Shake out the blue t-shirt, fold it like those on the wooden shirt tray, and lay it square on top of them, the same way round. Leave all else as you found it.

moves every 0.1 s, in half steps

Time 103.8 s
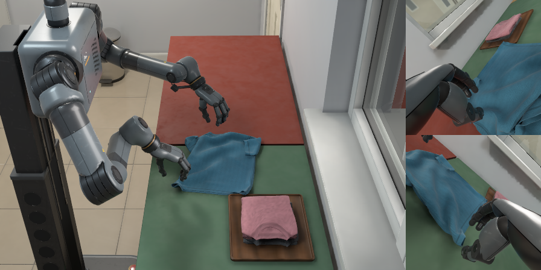C536 R473789595503600500600497498044t517516623i526577625m506577625r485577621e434725508 L506782663512599492419515556031t517476623i526429625m506428624r485429621e398732714

R496514531500512503500 L437512469500504503500t500494498i500504499m500503499
R498514527500512503500 L441516470499504501500t499500500i500501500m500501500r500502500
R499514525500510503500m500499500e508520531 L445518472500504500500t500497500i500502500r500501500
R499514523501508501500e508516528 L453520473500504500500t500502501m500501500r500501500
R501512518501508501500 L462518478500504500500t500499500m500501500
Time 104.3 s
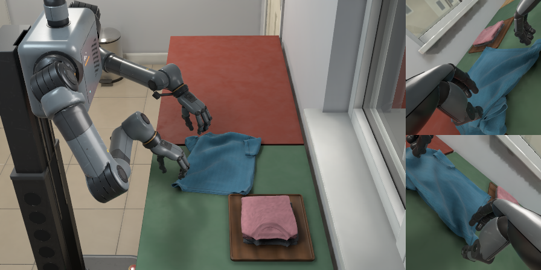C536 R473793602501600500599499487042t517517623i526576625m506576625r485577621e435732517 L490787655511599492421514559027t517474623i526431625m506429624r485431621e386733712

R501508513500506500500 L471514484t501494499i500504499m500503500
R501506507500504500500 L483508491t500501500i500499500m500499500
Lt500497500i500502500m500501500
Lt499503501i500499501m500501500
L500500500
Li500499500
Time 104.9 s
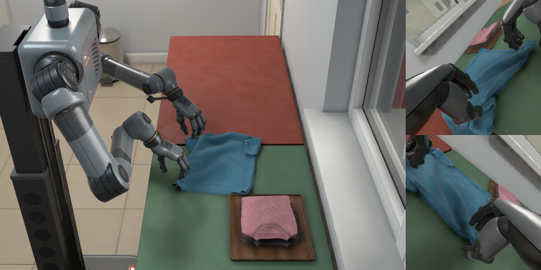C536 R473794604500600500599500484042t517517623i526576625m506576625r485577621e435734520 L486789653511599492421514560025t517474624i525432625m506432624r485431621e383733710

hold
R500502497 L499506501499500499500r500501500
R503508494 L493514504497498497500
R504514490 L489522505494496494500i500501500m500501500r500501500
R506518489 L487528504493494490500
R504520490 L489530503493494490500t500497499m500499500r500501500
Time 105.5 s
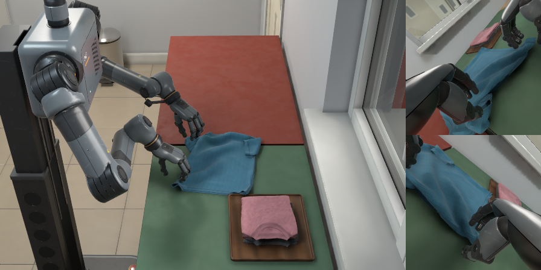C536 R474797602500600500599500484042t517517623i526576625m506576625r485577621e434734518 L484793654516598489420520557025t516474624i525433625m506432624r486432621e378733709

R504522493 L493530501495496491500t500499500m500501500
R503524494 L499528501496498493500
R501524499 L500524500
R501522499 L500518500
R500516500 L501512499499500499500
